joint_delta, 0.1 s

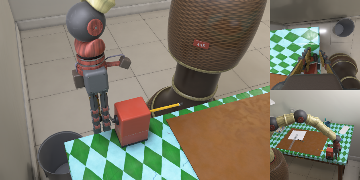R joints 17 41 31 68 15 36 16, 709 -163 64, 12 13 -98, -70 -69 -17, 32. Torso joints 249. Camera 1086 82 622, -66 -26 -70, -40 91 4

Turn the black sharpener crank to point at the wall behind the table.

R500500500500500500500468
